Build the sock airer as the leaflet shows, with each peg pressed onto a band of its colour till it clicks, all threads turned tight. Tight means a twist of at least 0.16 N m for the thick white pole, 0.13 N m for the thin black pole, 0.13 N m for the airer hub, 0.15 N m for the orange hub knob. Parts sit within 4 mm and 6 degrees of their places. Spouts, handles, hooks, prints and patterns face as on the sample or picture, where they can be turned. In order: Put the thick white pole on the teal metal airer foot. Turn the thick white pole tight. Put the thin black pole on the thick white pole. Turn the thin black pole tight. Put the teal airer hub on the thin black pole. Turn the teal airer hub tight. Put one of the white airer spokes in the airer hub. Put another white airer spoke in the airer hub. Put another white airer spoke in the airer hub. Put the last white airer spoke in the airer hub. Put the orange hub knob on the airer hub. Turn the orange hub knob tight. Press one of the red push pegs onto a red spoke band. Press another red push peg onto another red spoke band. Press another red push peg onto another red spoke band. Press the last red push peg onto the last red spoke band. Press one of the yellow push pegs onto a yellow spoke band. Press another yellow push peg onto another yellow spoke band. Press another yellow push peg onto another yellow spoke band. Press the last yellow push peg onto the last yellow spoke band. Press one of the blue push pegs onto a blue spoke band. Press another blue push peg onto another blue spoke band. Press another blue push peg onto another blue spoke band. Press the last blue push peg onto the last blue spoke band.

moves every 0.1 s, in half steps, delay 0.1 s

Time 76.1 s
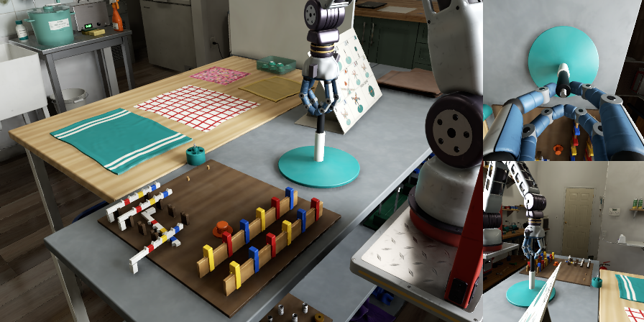C530 R550614519500600500579500438014t517485646i518515646m482505642r482496642e577485457

Ri499454467
Ri499454467
Ri498454467
Rt501533481i498454467
Rt501526487i499463478m500473482r500527482
Rt500509496i499486494m500490495r500510495
R500498500t500499500i500500501m500499500r500501500
Ri500501500m500501500r500499500
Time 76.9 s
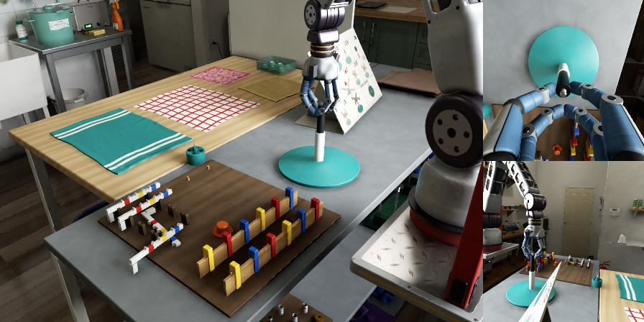C530 R550614518500600500580500440016t517485646i518516646m482506643r482495643e577485457

R500494500
R500478500t500500499i500500499m500500499r500500499
R500456500500498500500t500498499i500501499m500502499r500498499
R497426500500484500500t500493499i500506499m500510501r500490501
